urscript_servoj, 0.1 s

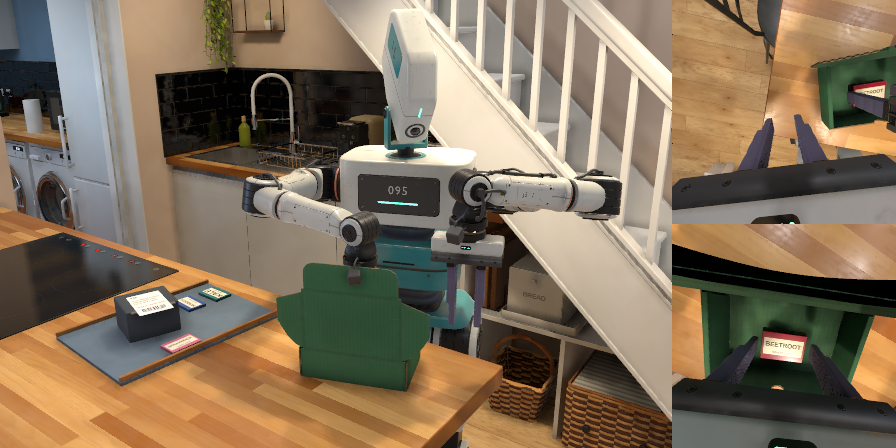R joints 98 7 -96 76 -81 87 -113, 485 11 969, 0 -1 -100, 3 -100 1, 88. L joints 105 44 -90 96 102 -99 54, 473 217 1061, 0 0 -100, 2 -100 0, 36. Torso joints 379. Base. Camera 1602 373 1608, -90 -33 -30, -34 94 -2
servoj([1.7028, 0.1238, -1.6789, 1.3328, -1.4218, 1.5194, -1.9692]) # right
rq_move(81) # right
servoj([1.8384, 0.7638, -1.5695, 1.6714, 1.7829, -1.7347, 0.9423]) # left
rq_move(183) # left
set_torso([0.379])
set_base([0.000, 0.000, 0.0000])

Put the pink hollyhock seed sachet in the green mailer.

servoj([1.7641, 0.1479, -1.6321, 1.3328, -1.3705, 1.5838, -1.9515]) # right
servoj([1.8386, 0.7627, -1.5696, 1.6712, 1.7828, -1.7349, 0.9430]) # left
